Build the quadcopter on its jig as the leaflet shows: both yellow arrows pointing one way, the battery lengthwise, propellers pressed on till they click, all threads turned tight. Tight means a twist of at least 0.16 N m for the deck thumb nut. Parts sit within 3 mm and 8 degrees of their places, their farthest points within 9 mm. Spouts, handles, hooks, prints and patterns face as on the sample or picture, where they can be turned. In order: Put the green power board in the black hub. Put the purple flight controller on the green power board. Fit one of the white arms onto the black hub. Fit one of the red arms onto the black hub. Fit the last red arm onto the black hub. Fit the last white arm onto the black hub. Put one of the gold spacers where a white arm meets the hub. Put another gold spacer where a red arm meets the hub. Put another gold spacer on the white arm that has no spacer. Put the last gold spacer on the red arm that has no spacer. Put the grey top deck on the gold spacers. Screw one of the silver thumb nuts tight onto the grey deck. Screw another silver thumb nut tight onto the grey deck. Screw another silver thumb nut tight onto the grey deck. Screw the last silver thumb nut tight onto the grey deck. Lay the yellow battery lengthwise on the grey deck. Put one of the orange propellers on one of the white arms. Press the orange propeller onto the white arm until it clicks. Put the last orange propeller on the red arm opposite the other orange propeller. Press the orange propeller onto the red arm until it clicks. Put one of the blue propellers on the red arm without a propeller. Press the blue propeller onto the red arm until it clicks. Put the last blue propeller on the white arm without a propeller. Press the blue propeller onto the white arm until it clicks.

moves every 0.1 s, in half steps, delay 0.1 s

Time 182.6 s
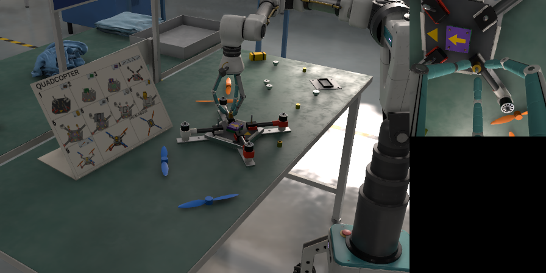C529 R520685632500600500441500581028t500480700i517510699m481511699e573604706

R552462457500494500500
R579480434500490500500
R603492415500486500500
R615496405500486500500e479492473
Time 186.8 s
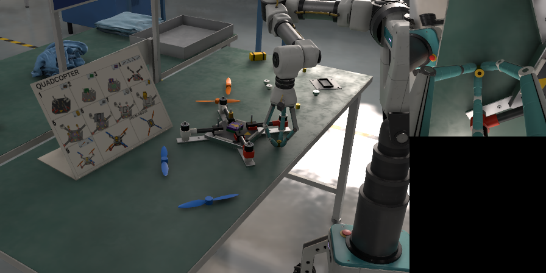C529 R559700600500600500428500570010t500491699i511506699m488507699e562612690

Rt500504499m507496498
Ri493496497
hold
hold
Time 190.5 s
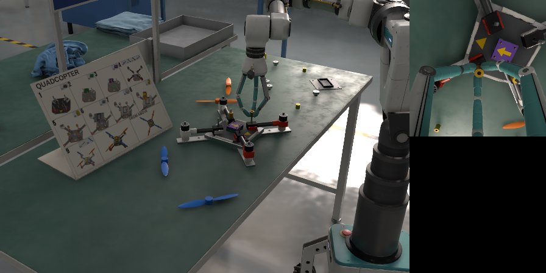C529 R538683619500600500428500569010t500491699i510507699m488506698e571602704

R502510498
R502522498
R500530498
R500532498
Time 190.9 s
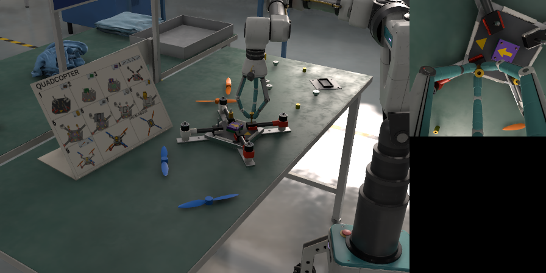C529 R538685619500600500428500569010t500491699i510507699m488506698e571603704

R502524498
R502514498
R503506496i490494496m511496496
hold
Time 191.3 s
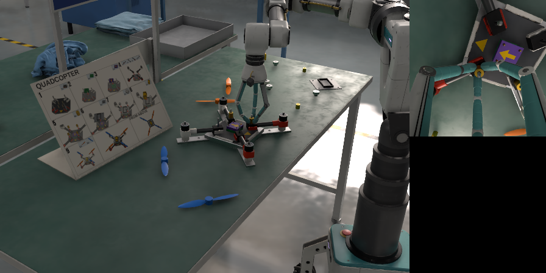C529 R538689619500600500428500569010t500491699i510507699m488506698e571605704

hold
hold
Rt500505498i492497497m507495497
Rt500502499i497499499m502498499
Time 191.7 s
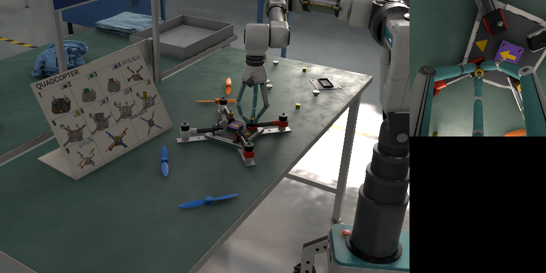C529 R538689619500600500428500569010t500491699i511506699m489508698e571606704

Rt500499500i500501500m499500500
Rt500499500i501501500m499501500
Rt500498500i502501500m499501500
Rt500497500i502501500m498501500
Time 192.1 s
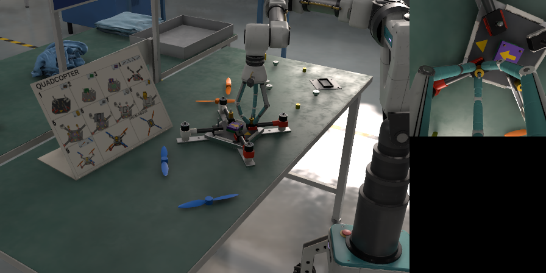C529 R538689619500600500428500569014t500489699i512507699m487508699e571606704

Rt500493500i505502500m495503500
Rt500492500i504503500
Ri503502500m497501500
Rm500499500
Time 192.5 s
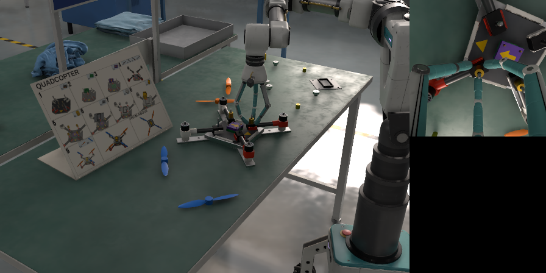C529 R538689619500600500428500569027t500481699i517510699m482511699e571606704

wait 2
R502492498m500500501
R502480500
R500456502
R498432512e514458513
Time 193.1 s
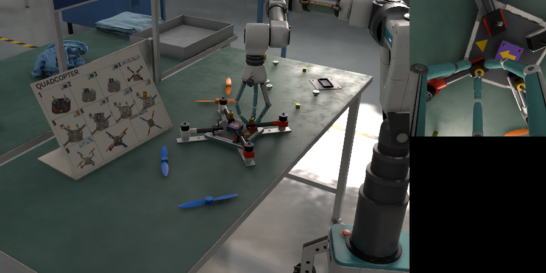C529 R538689619500600500428500569027t500480699i517510699m482510700e571605704

R492418537
R486418571500502500500
R478440608
R473464633
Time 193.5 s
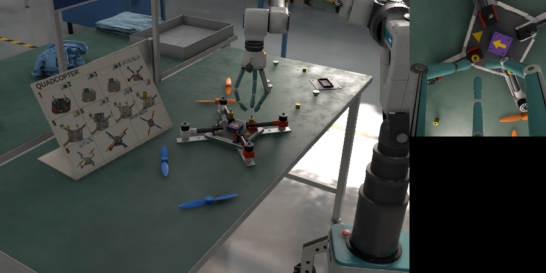C529 R536677624500600500428500569027t500480699i517510699m482510700e575598708

R468484647
R467492652502502500500e584508568
R466496654e580510559
R466496654502504500500e574508550
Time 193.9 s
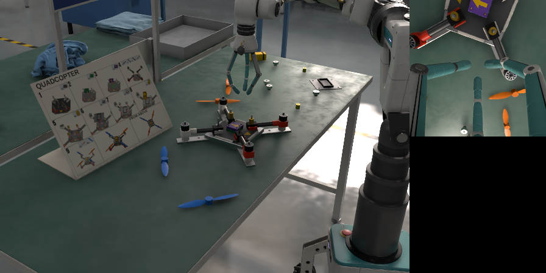C529 R531673648500600499429501570027t500480699i517510699m482510700e588599720

R466496654e567510542
R466498654e558510534
R466498654502502500500e551510529
R466498654e542512523
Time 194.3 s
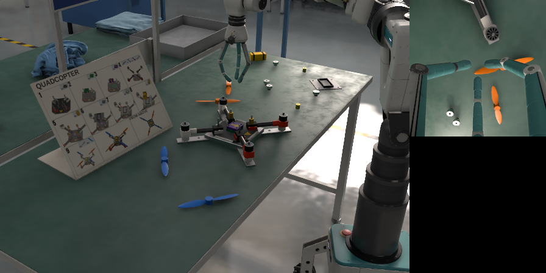C529 R525673674500600499430501571027t500480699i517510699m482510700e600600728

R466498654502502500500e533508517
R466496654502502500500
R467496652502502500500
R467496650
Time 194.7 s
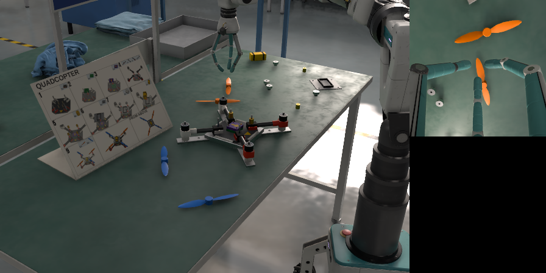C529 R519673700500600499430501572027t500480699i517510699m482510700e606601731

R472498637502502500500
R476498618
R484496580e491496494
R490496547e493496494
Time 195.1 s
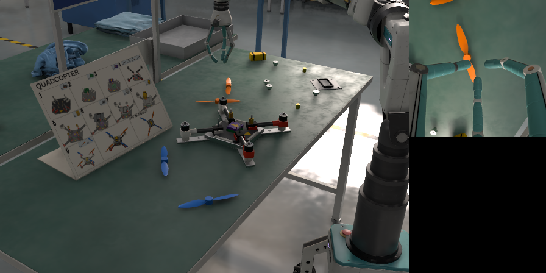C529 R513673723501600499431501572027t500480699i517510699m482510700e605602731

hold
R501496504502502500500
hold
hold
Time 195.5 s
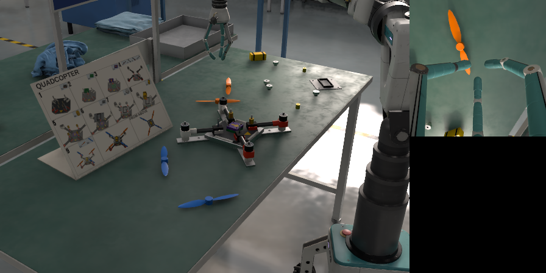C529 R512673730500600500431500573027t500480699i517510699m482510700e605601730

hold
hold
hold
B500500497
B500503488
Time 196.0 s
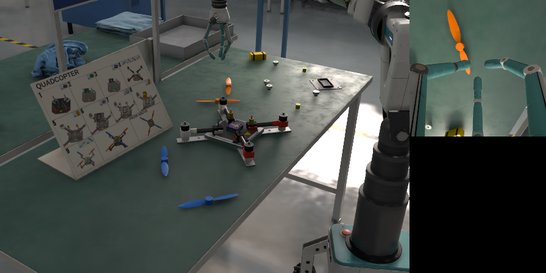C529 R512673730500600500432500573027t500480699i517510699m482510700e605601730

B501507475
B502511462
B503514450
B503517440
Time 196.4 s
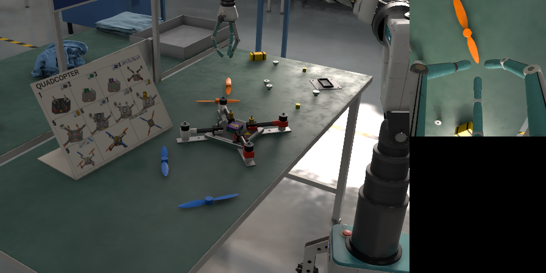C529 R523673738500600500438500579027t500480699i517510699m482510700e613601731

B504519432
B504520426
B504521422
B504521421
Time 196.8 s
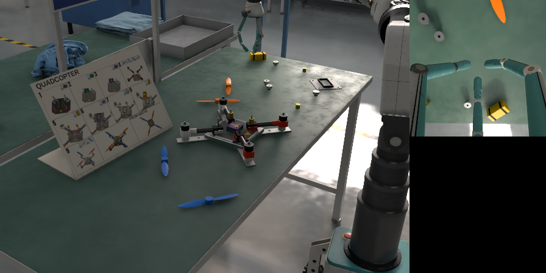C529 R552672753500600500455500590027t500480699i517510699m482510700e637601728

B505520423
B504519427
B503518433
B503516442
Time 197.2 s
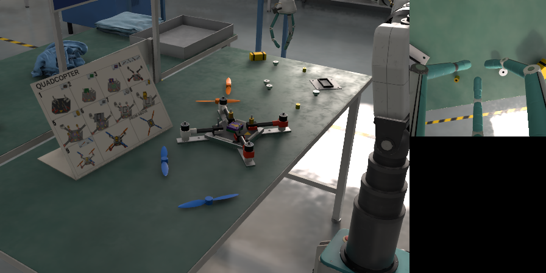C529 R587673763500600500476500597027t500480699i517510699m482510700e665601719

B503513452
B502510464
B501506477
R500498498
